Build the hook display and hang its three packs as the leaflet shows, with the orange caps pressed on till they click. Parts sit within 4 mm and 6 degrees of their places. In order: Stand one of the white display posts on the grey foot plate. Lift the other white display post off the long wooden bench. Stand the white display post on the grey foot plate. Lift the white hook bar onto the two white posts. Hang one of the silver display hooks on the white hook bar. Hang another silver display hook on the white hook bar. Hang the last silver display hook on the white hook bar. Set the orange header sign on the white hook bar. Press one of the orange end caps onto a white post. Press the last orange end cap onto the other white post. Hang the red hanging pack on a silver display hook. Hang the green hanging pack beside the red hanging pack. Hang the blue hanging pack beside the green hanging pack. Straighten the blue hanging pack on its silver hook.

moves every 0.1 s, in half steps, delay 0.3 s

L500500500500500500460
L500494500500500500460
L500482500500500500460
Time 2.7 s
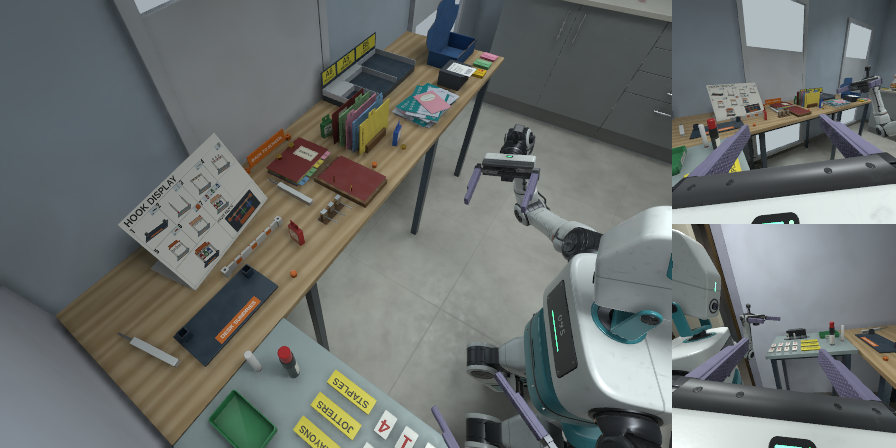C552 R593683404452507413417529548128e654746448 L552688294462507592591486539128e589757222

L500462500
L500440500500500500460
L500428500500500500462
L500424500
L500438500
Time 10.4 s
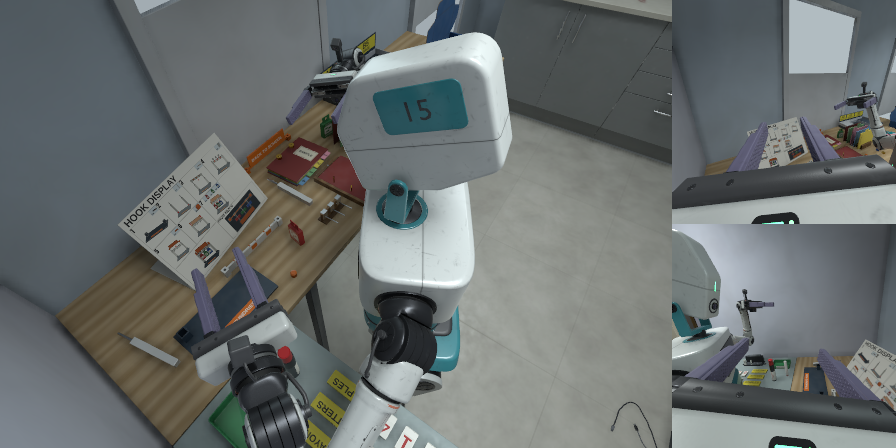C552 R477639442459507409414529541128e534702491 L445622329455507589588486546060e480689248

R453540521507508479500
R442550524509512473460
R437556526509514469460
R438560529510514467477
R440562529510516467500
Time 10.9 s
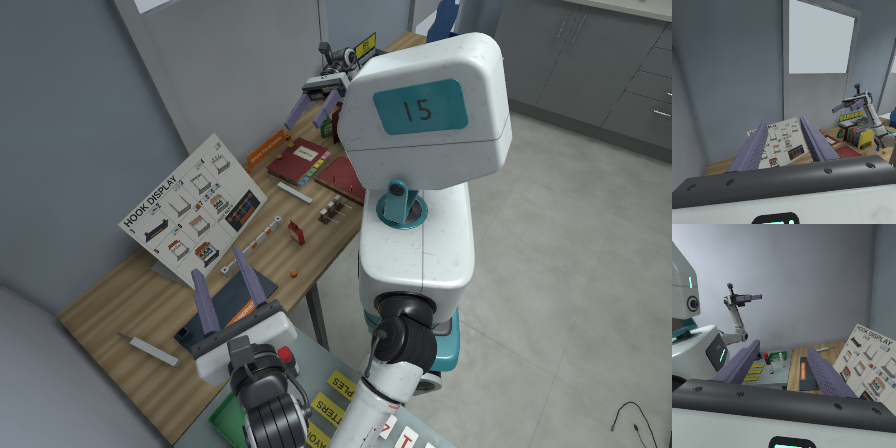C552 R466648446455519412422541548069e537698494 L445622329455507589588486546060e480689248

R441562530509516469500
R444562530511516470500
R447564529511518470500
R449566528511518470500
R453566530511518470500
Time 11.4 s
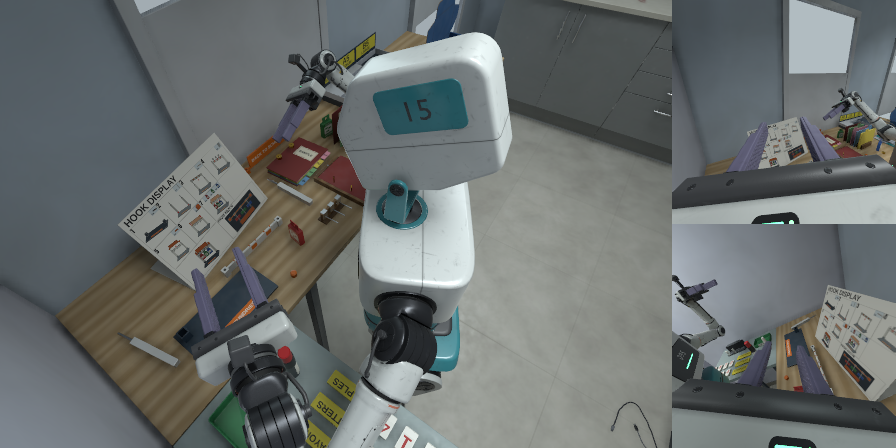C552 R449666454454541422446557562046e539685500 L445622329455507589588486546060e480689248

R455566531511518470500
R458568532511518470500
R464570531510520472500
R470570532510520472500
R474568532513518471500
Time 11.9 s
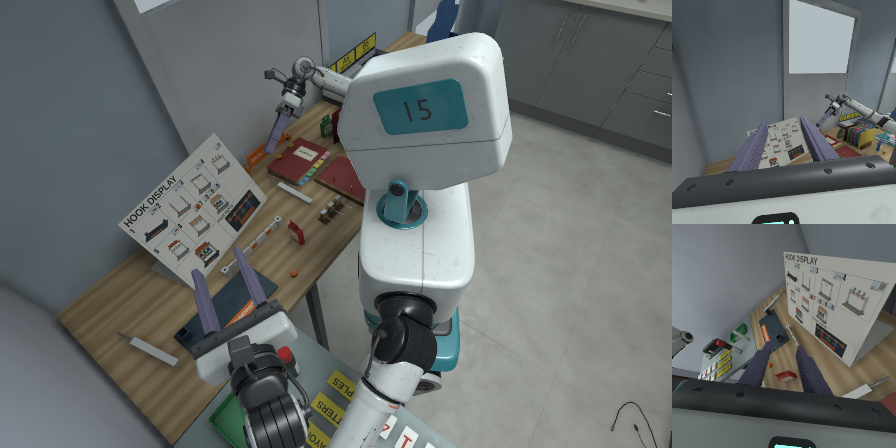C552 R437685463458562434475561575046e532676502 L445622329455507589588486546060e480689248

R479568532513518471500
R482568534513520471500
R489566535515520472500
R493564535515518472500
R496564534515518472500
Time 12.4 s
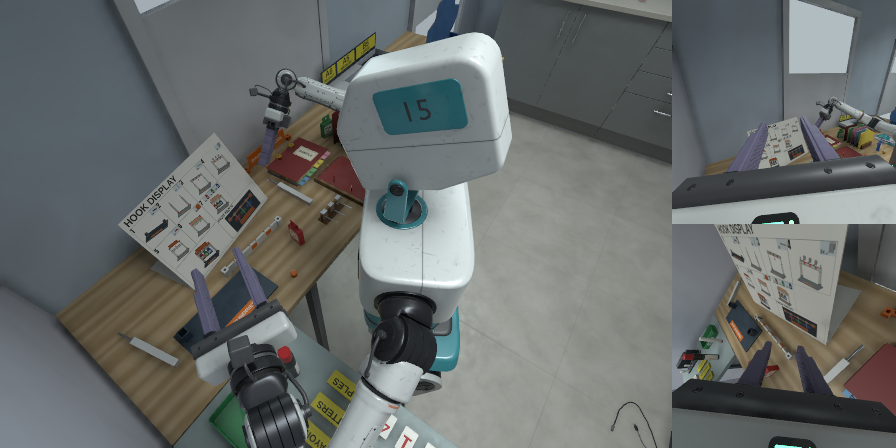C552 R430704472468580449507555583046e521679499 L445622329455507589588486546060e480689248

R497562532515518472500
R500558531514518473500
R504554531517518473500
R510548528517516473500
R512542524515516472500
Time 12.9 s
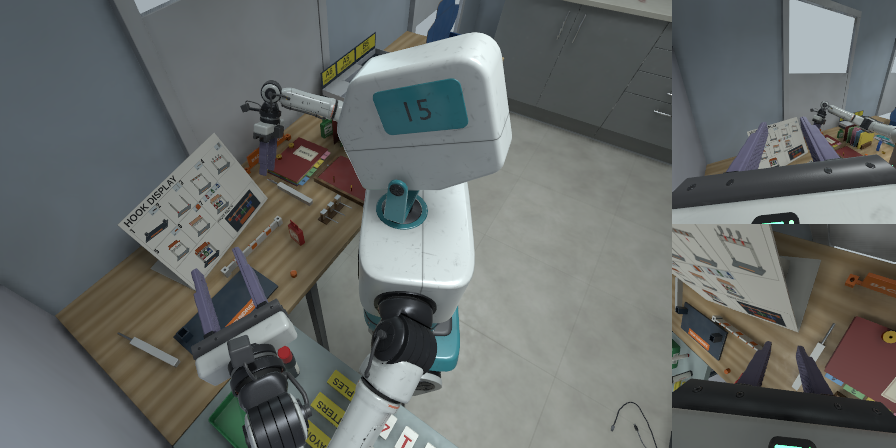C552 R429722481484592465535538586046e511681496 L445622329455507589588486546060e480689248

R517534524514516469500
R520528522514514469500
R521528516512510472500e470490484
R521530511510508476500e475492487
R516532508508506484500
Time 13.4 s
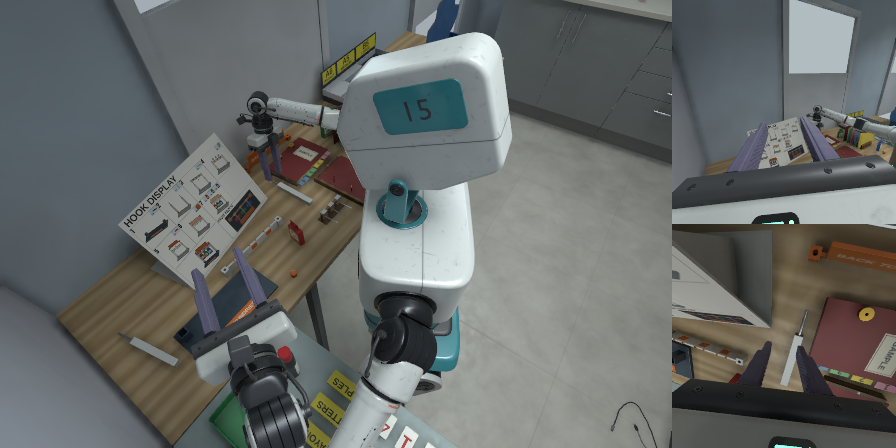C552 R433733488508597479555513582046e500680491 L445622329455507589588486546060e480689248

R510534503505504491500
R505528498
R503520499
R502510501
hold
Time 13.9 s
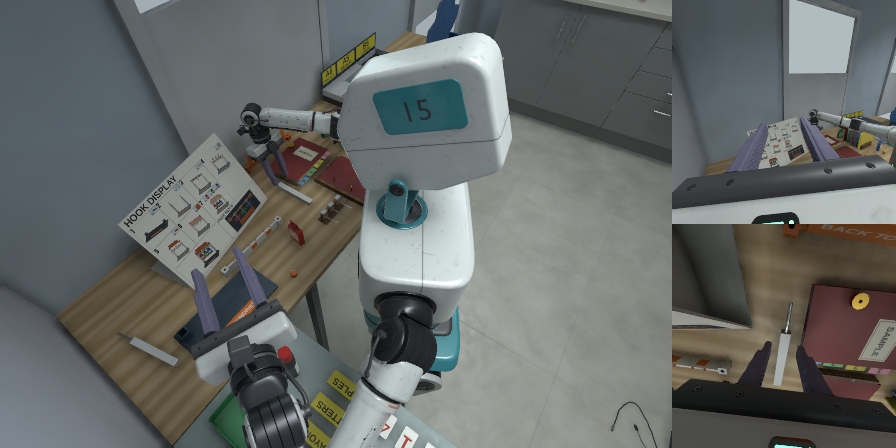C552 R437741490520597484560500580046e497681488 L445622329455507589588486546060e480689248

R500500500500500500500
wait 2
R501504498
R502510496
R504518497501500498500
R505524496
R505526496
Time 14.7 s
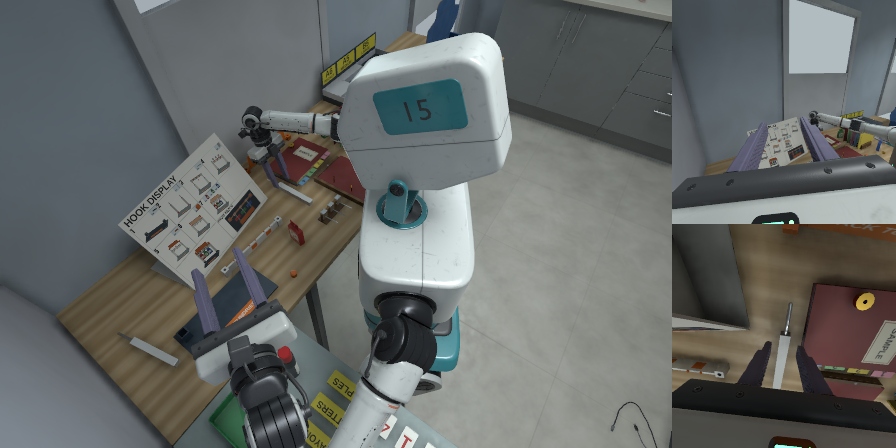C552 R437743490520597484560500580046e497682488 L445622329455507589588486546060e480689248

R505524496
R503516499
R503508499
R500504500
hold
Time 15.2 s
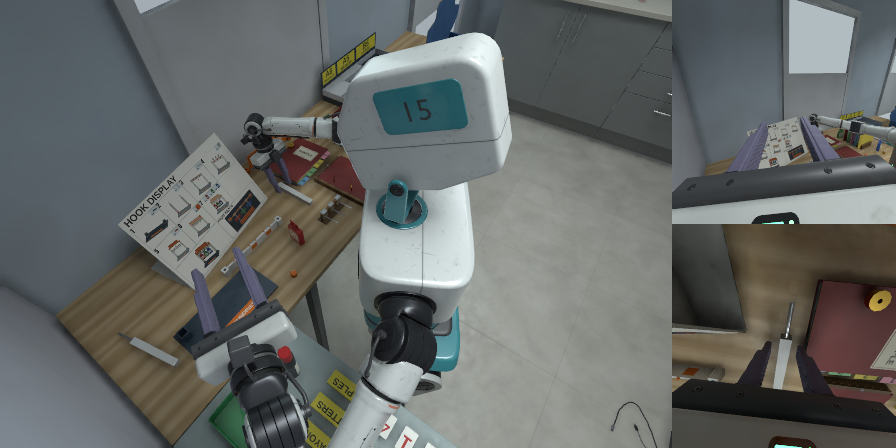C552 R438749489521596485560500580046e498684488 L445622329455507589588486546060e480689248

hold
R500500500500500500460
R500500500500500500460
R500500500500500500460
hold
R500500500500500500460
R500500500500500500479
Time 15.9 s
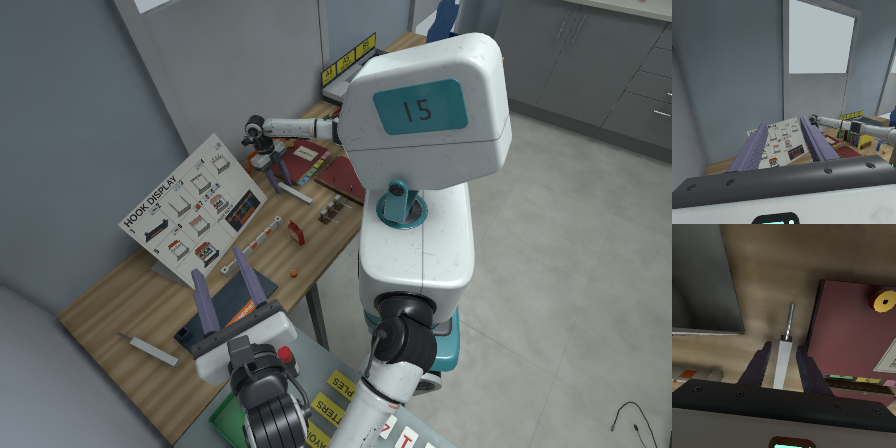C552 R438750489521597485560500580046e498684488 L445622329455507589588486546060e480689248

hold
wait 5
R500492500
R500484500
R500468500
R501456498500500500500
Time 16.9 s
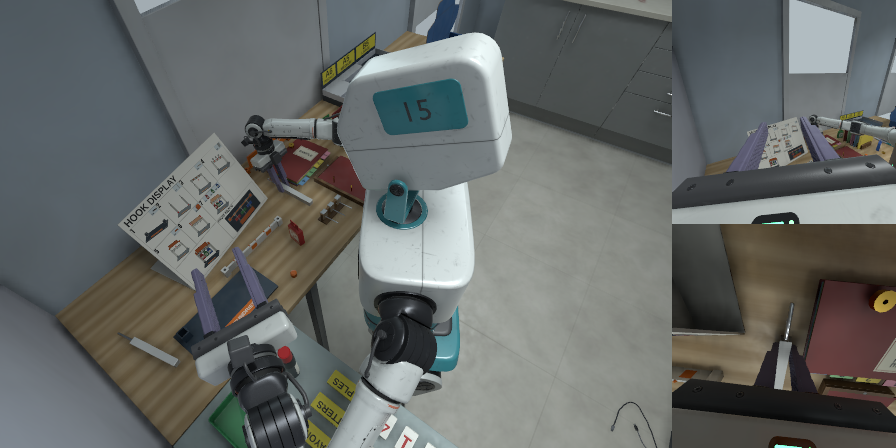C552 R438750489521597485560499580019e498684488 L445622329455507589588486546060e480689248

R500446496499498502500
R497440492499494506500e512472515
R495438484497490514500e523474521
R492438476496486521500e529480522
R489440469494482524500
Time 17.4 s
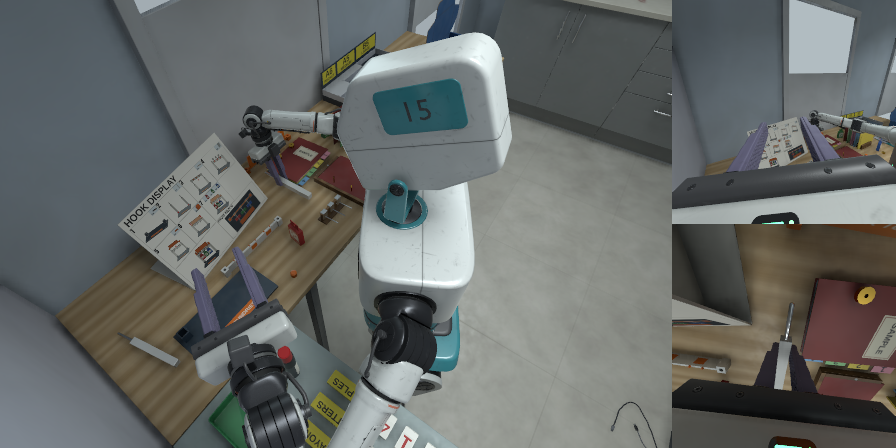C552 R438737488519597486558501581019e500679491 L445622329455507589588486546060e480689248

R486440466495480527500
R486440466494478529500
R489438465494478529500
R489438465494480529500
R487438464494480529500
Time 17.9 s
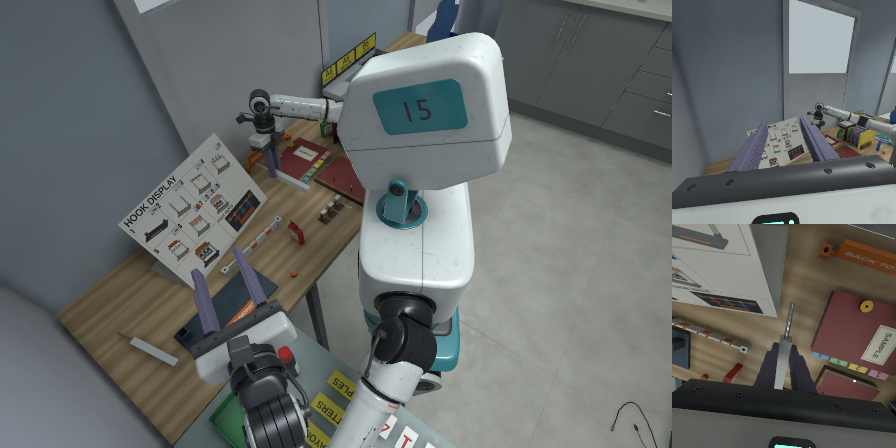C552 R435722480500599484543515589019e507676495 L445622329455507589588486546060e480689248

R487438464494478529500
R487438464494478529500
R487446460494480529500
R486454452494480529500
R486468445497478528500
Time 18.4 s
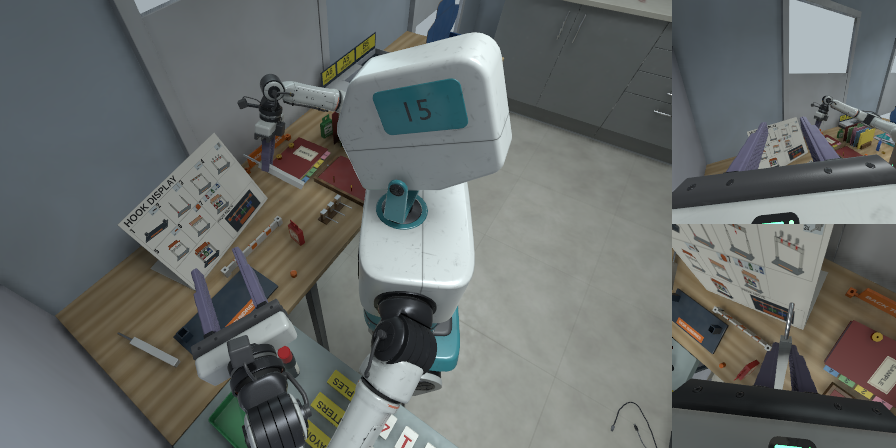C552 R431703469474593476515529595019e516672499 L445622329455507589588486546060e480689248

R485480438496478529500
R483488433494478529500
R485492429494478529500
R484494426494480529500
R485496429494480529500
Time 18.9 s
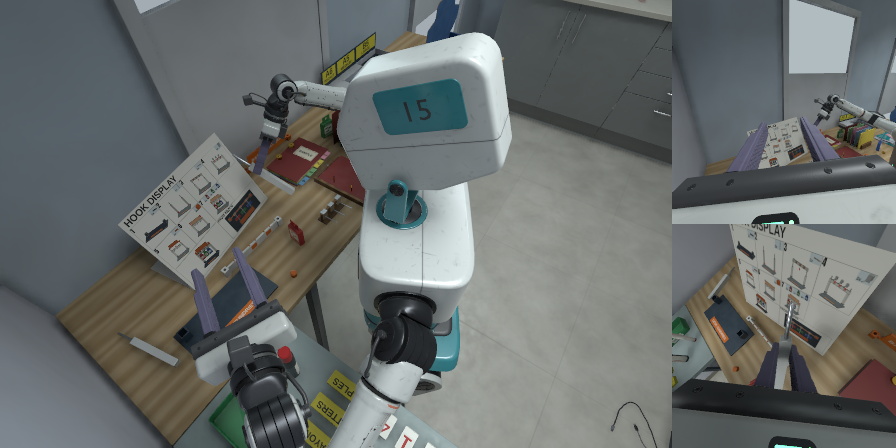C552 R427695453455582465487533594019e521673501 L445622329455507589588486546060e480689248

R485494429496478529500
R485494429496478529500
R486494427494478529500e496532491
R489494426494478529500e492534489
R488498428496480529500
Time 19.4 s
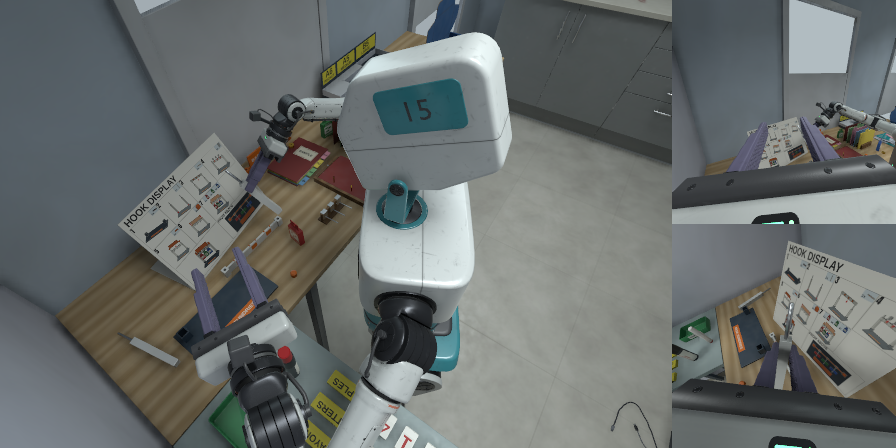C552 R423694433442565451459528587019e523677500 L445622329455507589588486546060e480689248

R487502430496480529500
R489506431494478529500
R490512432494478529500
R490516432496480529500
R491516435496480529500
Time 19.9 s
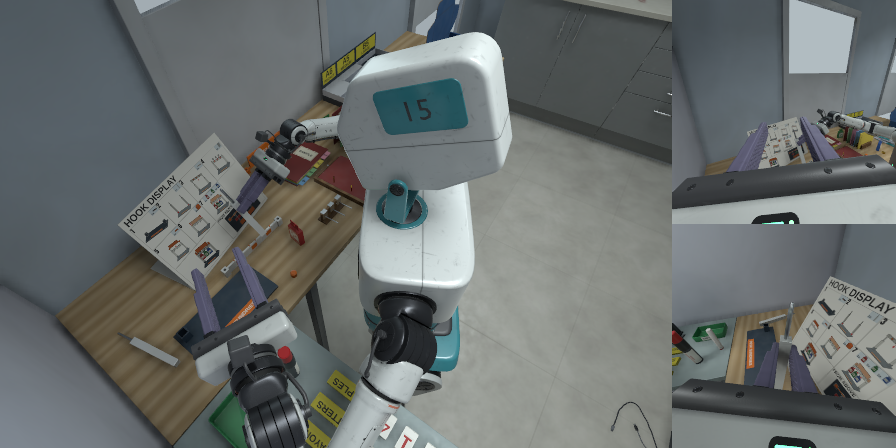C552 R419694413438545436436517575019e520687496 L445622329455507589588486546060e480689248

R493518444496482525500
R495524457497486519500
R498528474499492511500
R499528488500496504500
R501520494
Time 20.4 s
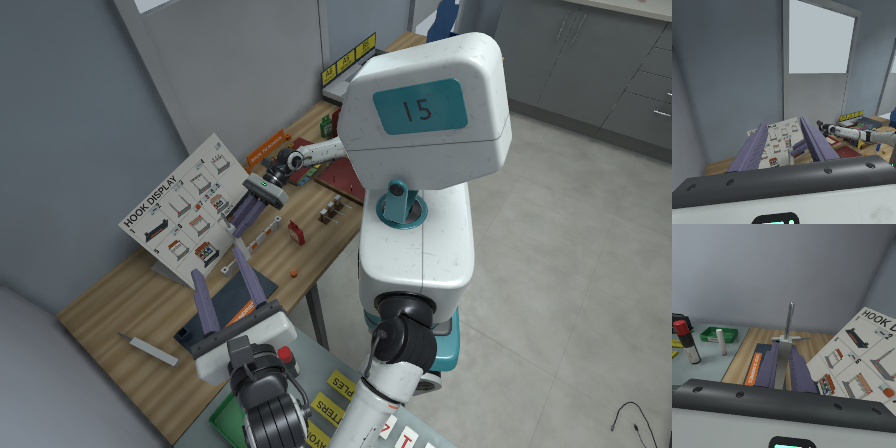C552 R417699396441527424421502561019e516700489 L445622329455507589588486546060e480689248

R501514498
R500506500
hold
hold
R500498500499500502500
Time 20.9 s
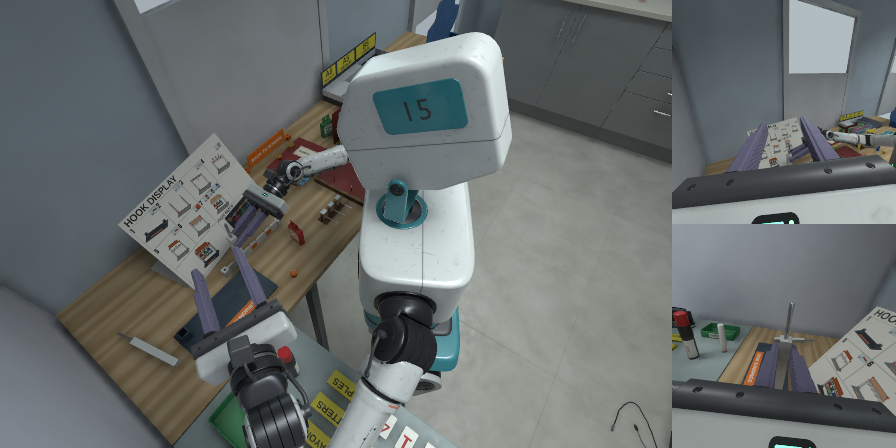C552 R417704395442526423420500560019e517702487 L445622329455507589588486546060e480689248

hold
R500502500
R498506499
R498508499
R500508500
R500510500
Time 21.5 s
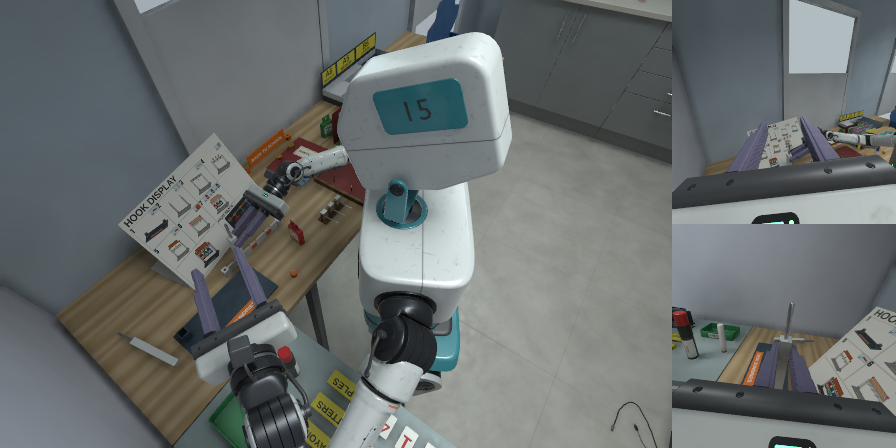C552 R417705395442526423420500560019e517703487 L445622329455507589588486546060e480689248

R500510500
R500510500
R499512502
R500510500
R500508500
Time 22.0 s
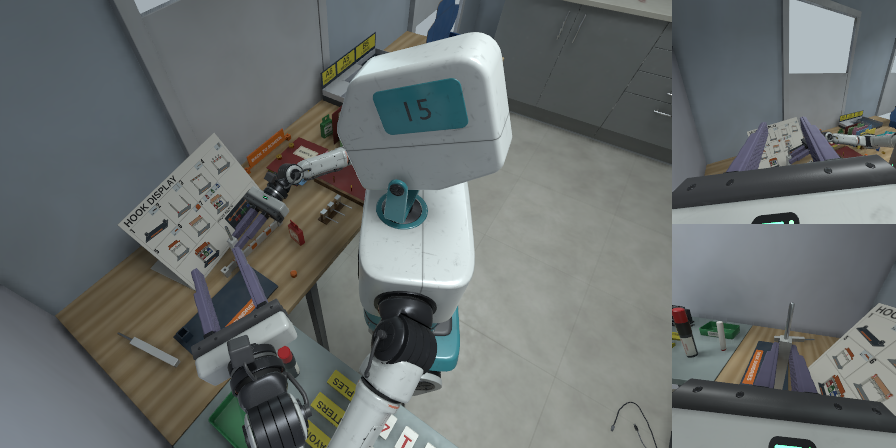C552 R417708395442526423420500560019e518704487 L445622329455507589588486546060e480689248

R500510500
R500510500
R500510500
R500510500
R500508500
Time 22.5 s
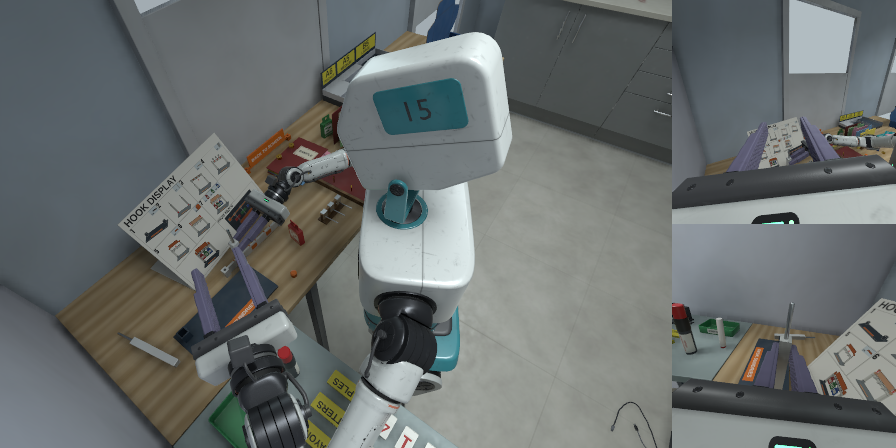C552 R417711395442526423420500560019e519705486 L445622329455507589588486546060e480689248

R500508500
R500510500
R500510500
R500510500
R500510500
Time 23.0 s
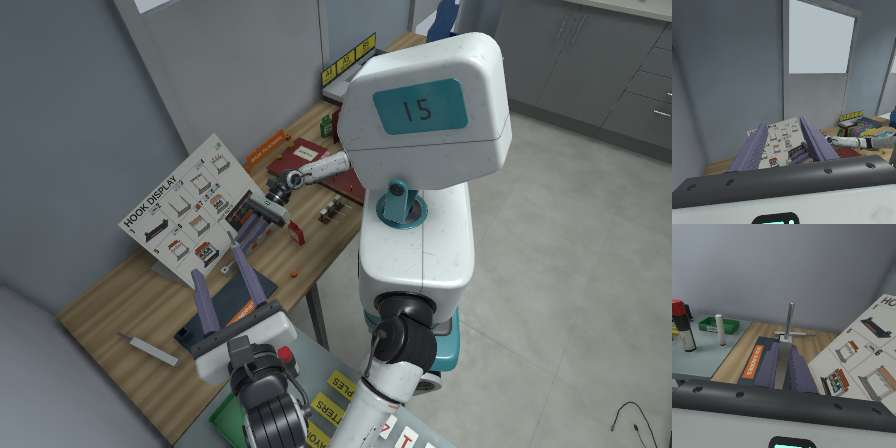C552 R417714395442526423420500560019e519706486 L445622329455507589588486546060e480689248

R500508500
hold
hold
hold
R500502500500500500519
R500500500499500502500
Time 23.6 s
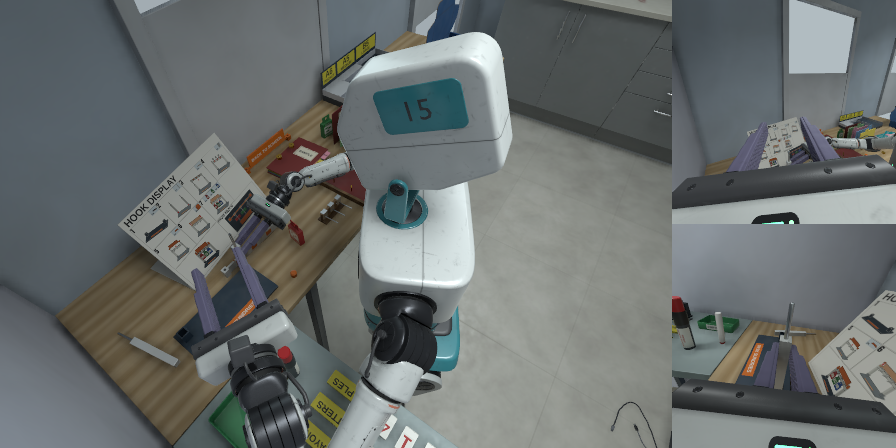C552 R417715395442525423420500560019e520707485 L445622329455507589588486546060e480689248

hold
hold
hold
hold
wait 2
R504498505 L493510501496498498486
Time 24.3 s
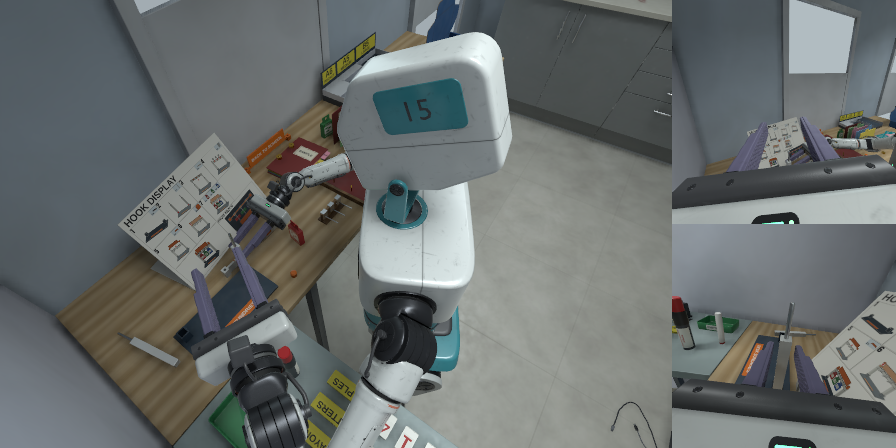C552 R417715395442525423420500560038e520707485 L445622329455507589588486546060e480689248

R510496512 L484524501494496495500
R518492523 L470544502489494490500
R525490531 L455564504484492487500
R534484538 L444580503481490484500
R545482539501500498500 L436590501478488482500
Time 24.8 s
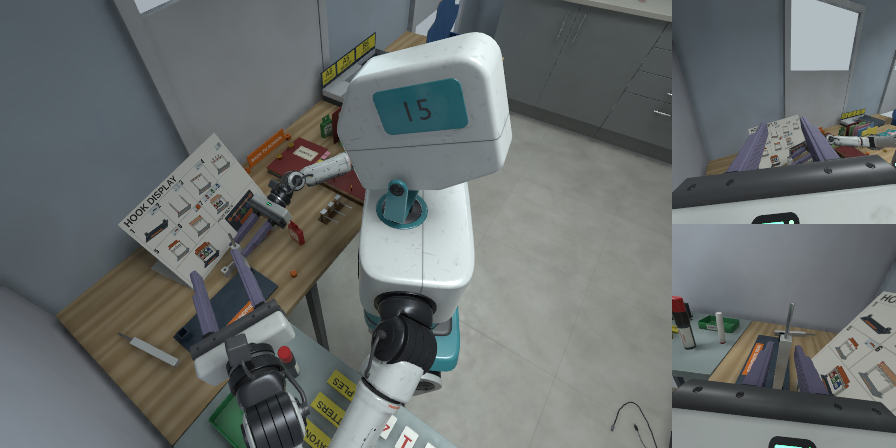C552 R418715397442525423420500560038e523706487 L442626330453511588586485548046e481689247

R559476533 L434594502476488481500
R570472525 L436594503477488479500e499486493
R574472518 L438594502477488479500e492488498
R569474511 L437592499476486481500e485486503
R550480503 L437592499476486481500e473488513
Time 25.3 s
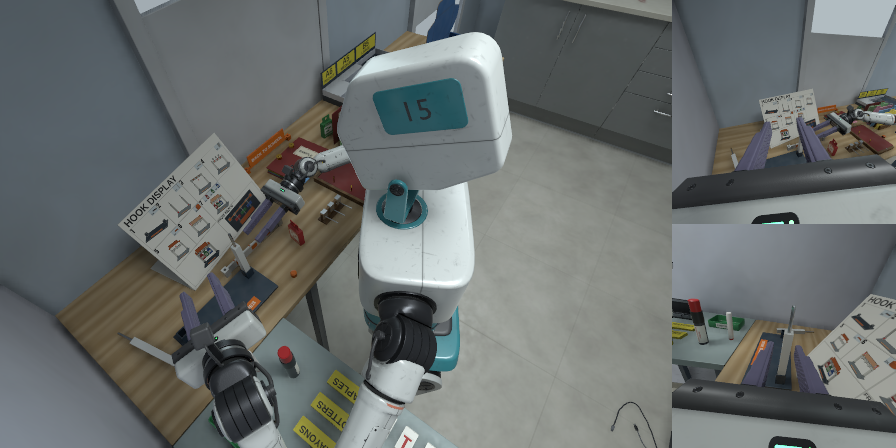C552 R431709407441526423420500561038e538694496 L425650331449536578578482559046e483688245

R531488500 L436592501476488481500
R513494500 L436592503478488482500
L436592501478486482500
L439590500476486481500
L439590500476488481500
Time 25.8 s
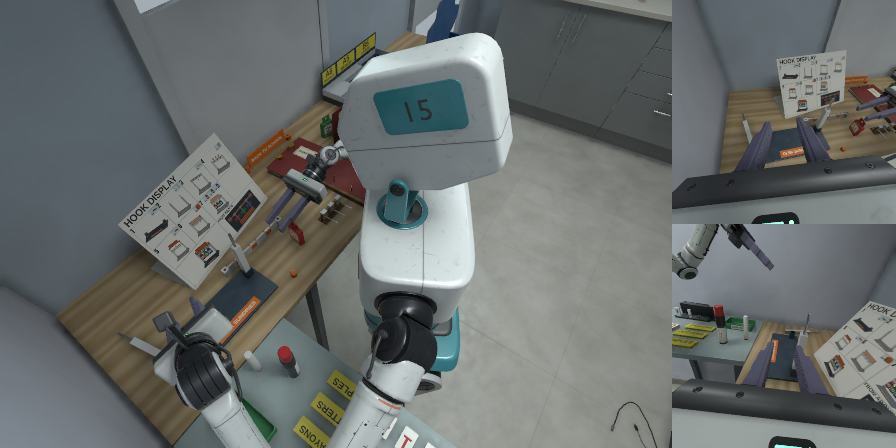C552 R445704409442526423420500560038e548681500 L408676331451562561567482572046e476686249

L439590500479488480500
L439588500478488482500
L439588500476488481500
L439588500476486481500
L441588501478486482500
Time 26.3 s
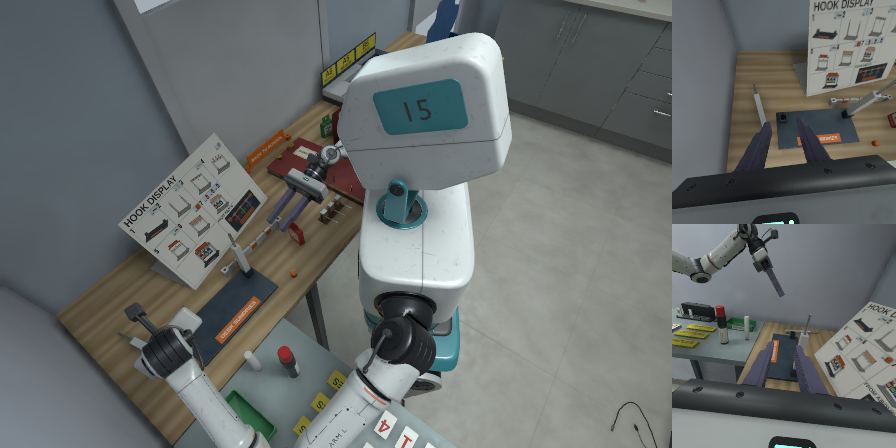C552 R445704409442526423420500560038e548681500 L391702331459582540555487582046e463687262

L444586500479488484500
L450582501482490486500
L458576503486492488500
L471566503492496494500
L484552505496498498500
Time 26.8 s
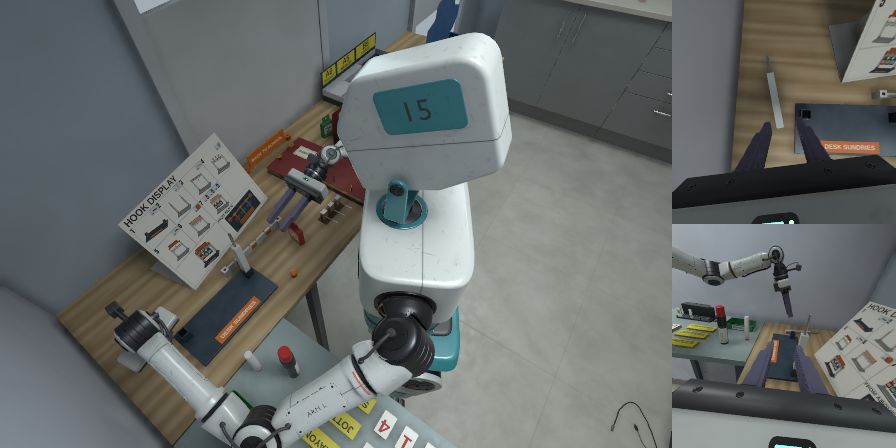C552 R445704409442526423420500560038e548681500 L375727330473595517544497590046e452686281

L492536503
L496520503
L499508502
L499502502
hold
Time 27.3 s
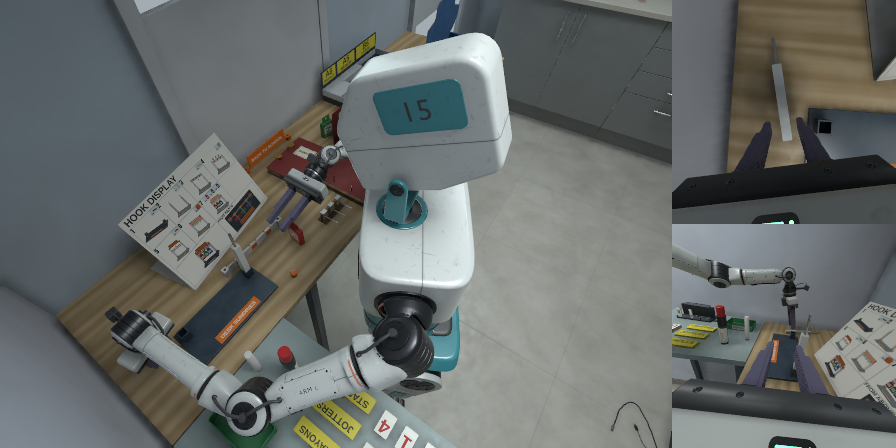C552 R445704409442526423420500560038e548682500 L369742330477597511541500591046e450687289

hold
L499504502
L498510504
L496520503
L495526504499498502500
L495526504
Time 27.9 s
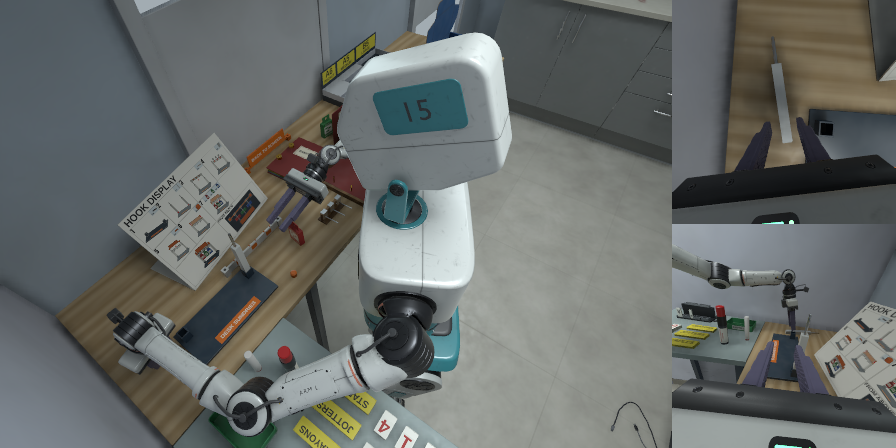C552 R445704409442526423420500560038e548682500 L369743331477597511541500591046e450688289

L496524503500500500500
L497516501
L497508501
hold
hold
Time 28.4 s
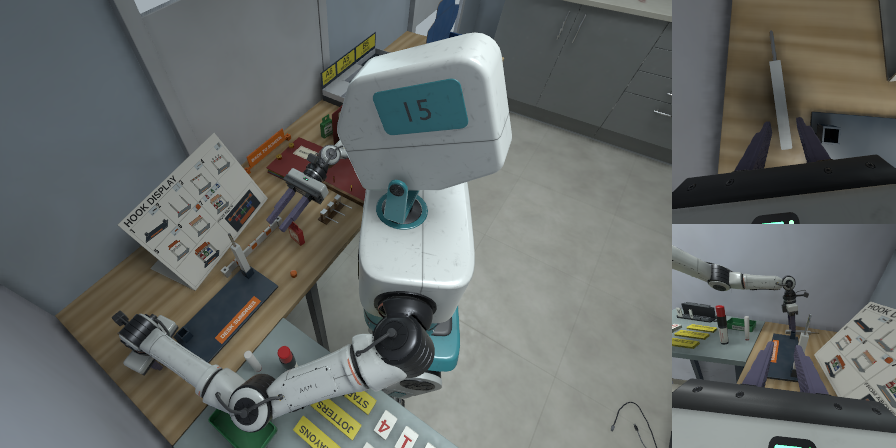C552 R445704409442526423420500560038e548682500 L368750332476597510541500591046e451689291

L500500500500500500460
L500500500500500500460
L500500500500500500460
hold
L500500500500500500462
hold
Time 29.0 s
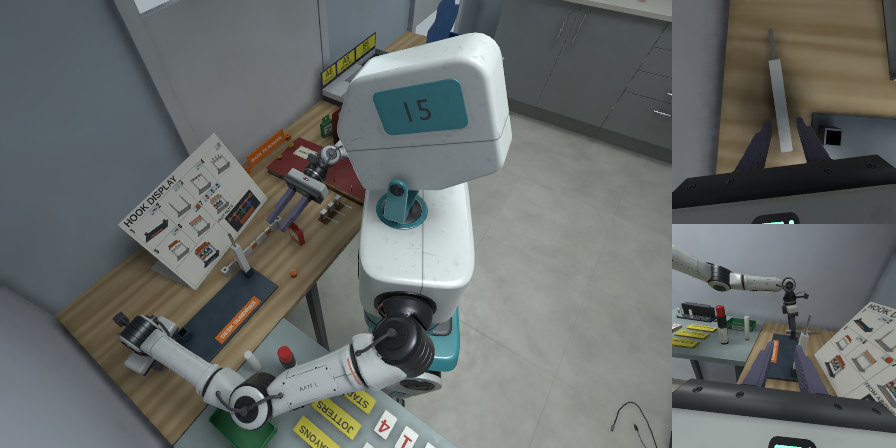C552 R445704409442526423420500560038e548682500 L367750332476597510541500591038e451689291

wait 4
R498496499499500497508 L500492500
R495490497497502494500 L500484500
R492482494492504485500 L500470500
R488472492489504478500 L504456502501502503500e499496493
R483464489485506472500 L513444509503506504500
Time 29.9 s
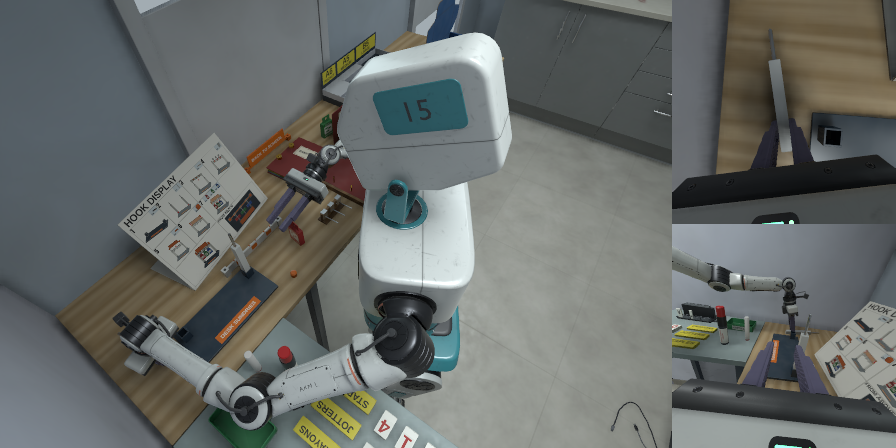C552 R445703409442526423420502560038e547680501 L367749332477597510541500591019e450689291

R482462486484506469500 L527438518506510505500
R482460486483508468500 L541432530510516507500
R482458486483508468500 L554432539512522508500
R482458486483508468500 L563432544512526511500
R480458487483508468500 L568432547514526512500
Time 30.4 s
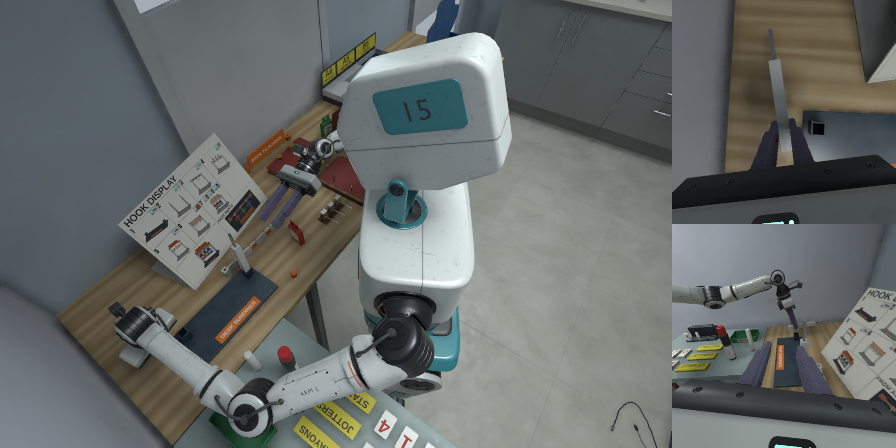C552 R441695405445530422427528562046e538679502 L372735335473595515546499589019e452688285

R481458485481506468500 L570430548514526512500
R482458486481506468500 L569430549514528512500
R482458486483508468500 L569430549515528510500
R482458486484508467500 L569430549515528510500
R482458486483508468500 L570430548514528512500
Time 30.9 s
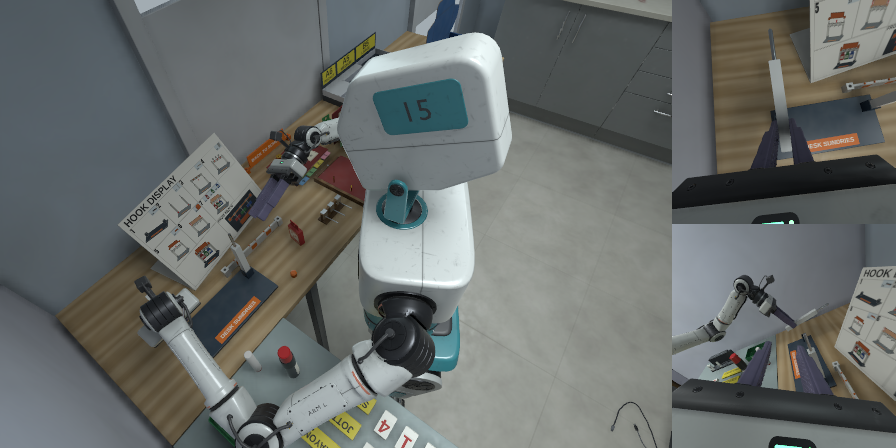C552 R436683402450533420445559559046e525682499 L390716347468589533566496575019e457689275

R481460485484506469500 L570428548516528513500
R481466481485506472500 L570428548516528513500
R481474476488506476500 L568430547514526512500e494498511
R480486474490504484500 L563434544513524509500
R481498472494504490500 L553446537512522508500
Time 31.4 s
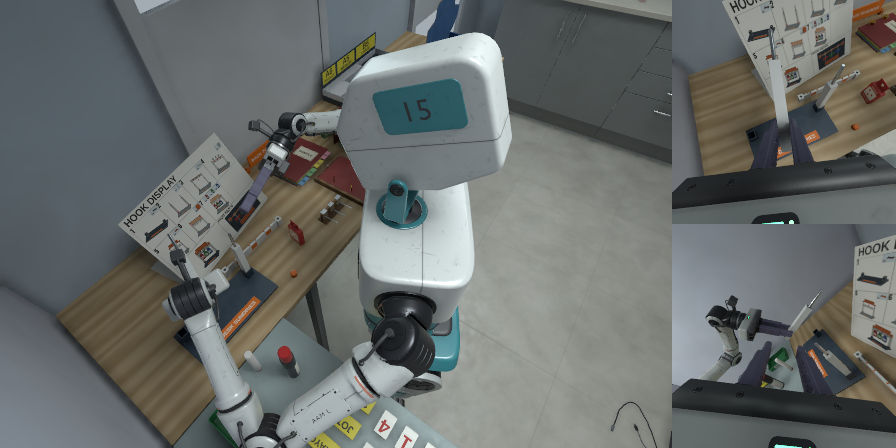C552 R430671397455536418470581551046e511682495 L409696360469579553584497554019e457688272

R487504477 L536462526508514506500
R492504485 L522476514504508505500
R495502493 L512488508504504502500
hold
L500500500
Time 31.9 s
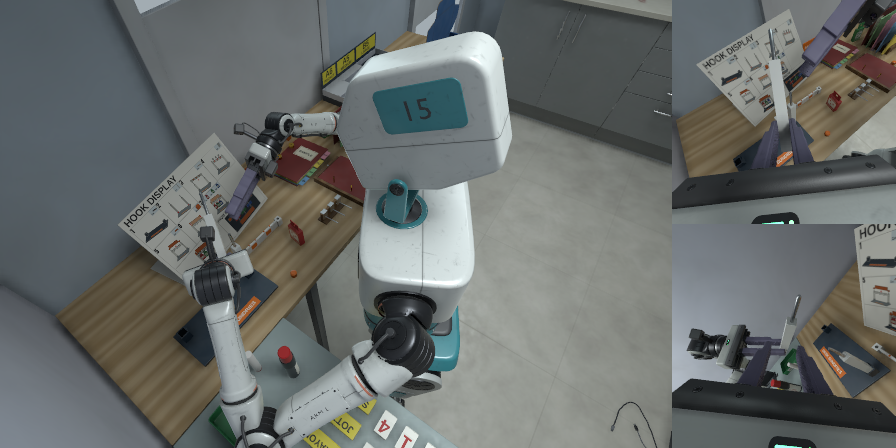C552 R426669391456536417482586547046e503682491 L423682370474571565593500538019e455687275

hold
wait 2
R500502496
R498504490
R494508481
R488510476499498502500
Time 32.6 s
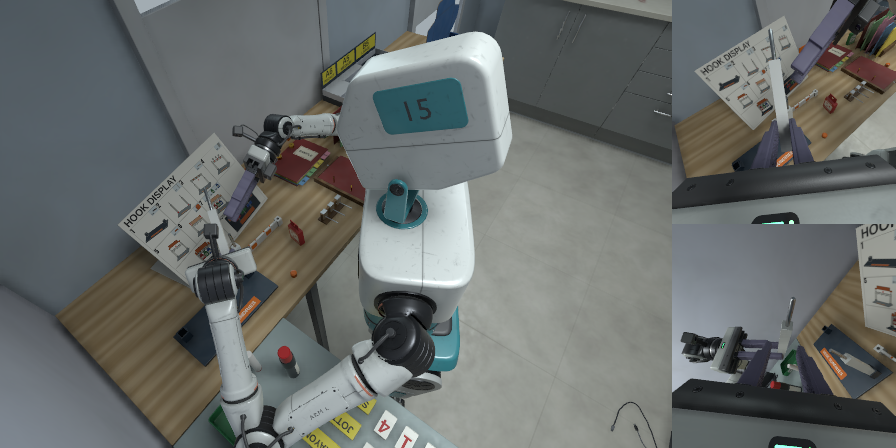C552 R425670390456536418482586547046e502682491 L424681370474571566593500537019e455687275

R486510470
R486512470
R488510476
R491508482
R494506490
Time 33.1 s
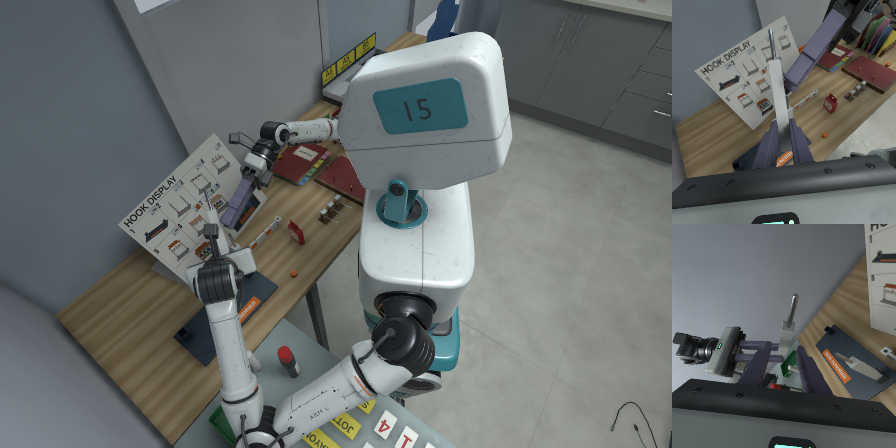C552 R423672383457535417481586546046e497684487 L424681370474571566593500537019e455687275

R497502494
hold
hold
R500500500500500500460
R500500500500500500460
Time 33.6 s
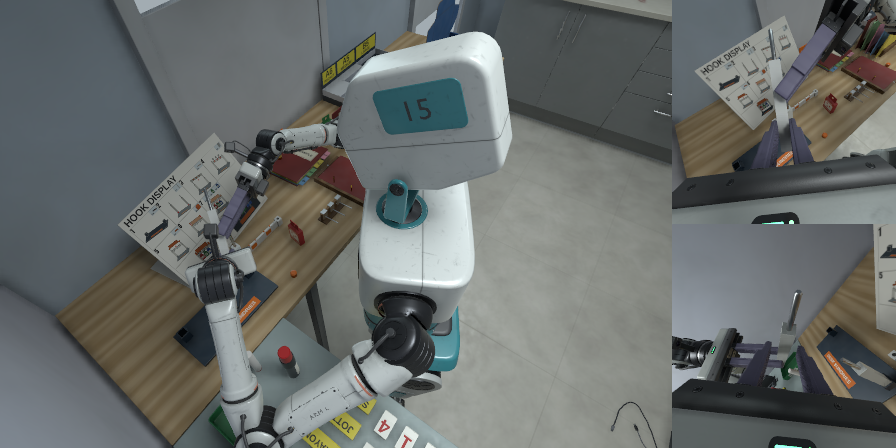C552 R421674380457535417481586546046e495685485 L424681370474571566593500537019e455687275

R500500500500500500460
R500500500500500500464
hold
hold
hold
hold
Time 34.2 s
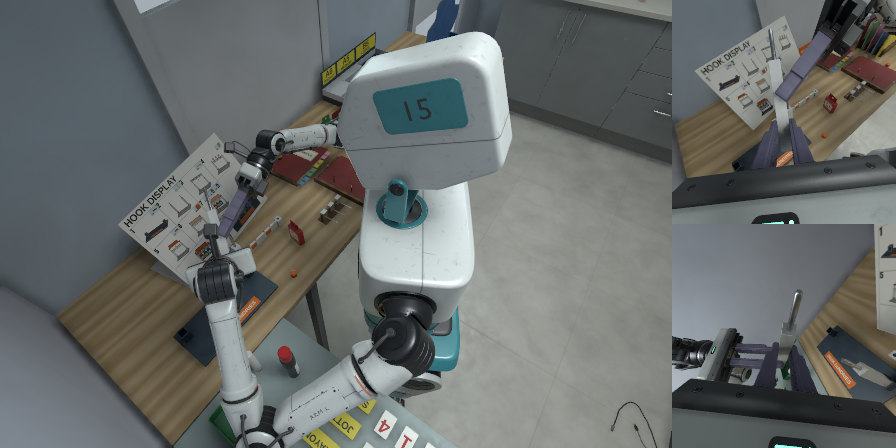C552 R421674380457535417481586546019e495685485 L424681370474571566593500537019e455687275

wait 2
L500500500500502500519
hold
R502500501
hold
R500498500498500499500 L500500500500500500500
hold
L501498498
L503494495
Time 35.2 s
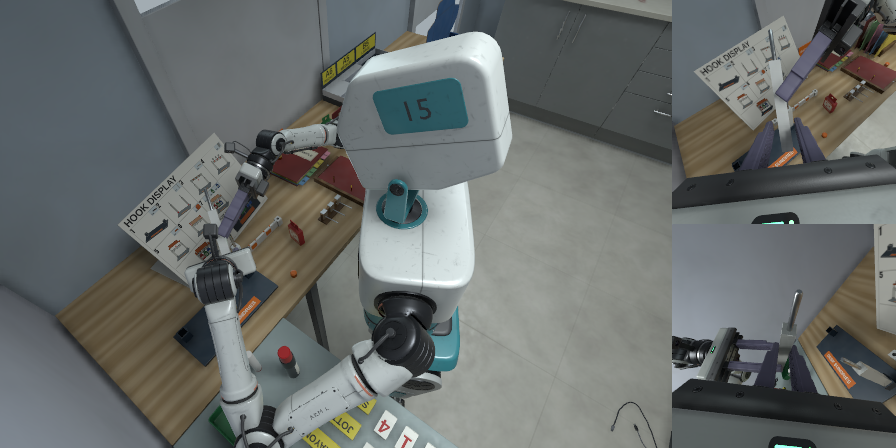C552 R421674380457535417481586547019e495685485 L424681370474571566593500536038e455687275

L505486487
L509476478
R498502499502500501500 L515466472
R494506495505498503500 L519460467
R487512486510494507500 L527452465
